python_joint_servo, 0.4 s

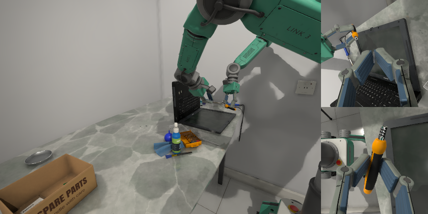R joints 121 14 38 99 -13 -36 -50, 463 -40 132, -19 49 -85, 93 -18 -31, 16. L joints 128 31 33 100 3 -47 -4, 489 140 206, -16 -71 -69, 1 69 -72, 4. Torso joints 263. Base. Camera 144 807 416, 69 -66 -31, -70 -71 -5
right.servo_j([2.120, 0.239, 0.672, 1.732, -0.224, -0.634, -0.878])
right.gripper.move(0.016)
left.servo_j([2.229, 0.542, 0.569, 1.743, 0.046, -0.815, -0.068])
left.gripper.move(0.004)
torso.move(0.263)
base.move(0.000, 0.000, 0.000)

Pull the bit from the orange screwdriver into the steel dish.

right.servo_j([2.179, 0.230, 0.633, 1.796, -0.216, -0.588, -0.816])
right.gripper.move(0.000)
left.servo_j([2.524, 0.562, 0.278, 1.865, -0.151, -0.777, -0.008])
left.gripper.move(0.000)
